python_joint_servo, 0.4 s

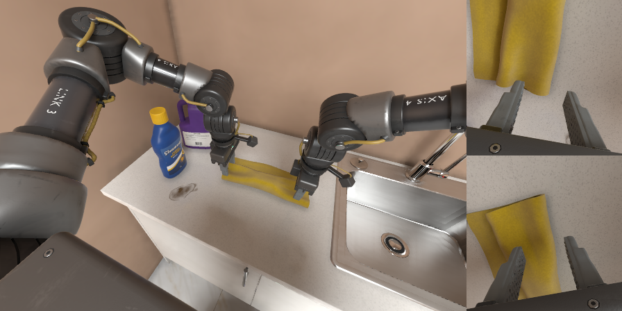R joints 115 -2 -124 97 -51 13 -82, 528 -11 89, 14 6 -99, -99 -1 -14, 46. L joints 114 30 -123 112 -61 4 79, 527 229 89, 14 -3 -99, -99 -1 -14, 46. Torso joints 768. Base. Camera 126 34 559, 67 30 -68, 41 -91 0
right.servo_j([2.006, -0.028, -2.161, 1.692, -0.890, 0.219, -1.436])
right.gripper.move(0.046)
left.servo_j([1.986, 0.532, -2.142, 1.949, -1.061, 0.072, 1.374])
left.gripper.move(0.046)
torso.move(0.768)
base.move(0.000, 0.000, 0.000)

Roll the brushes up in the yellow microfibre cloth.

right.servo_j([1.949, -0.051, -2.212, 1.660, -0.846, 0.177, -1.444])
right.gripper.move(0.035)
left.servo_j([1.913, 0.527, -2.160, 1.927, -1.028, 0.008, 1.355])
left.gripper.move(0.034)
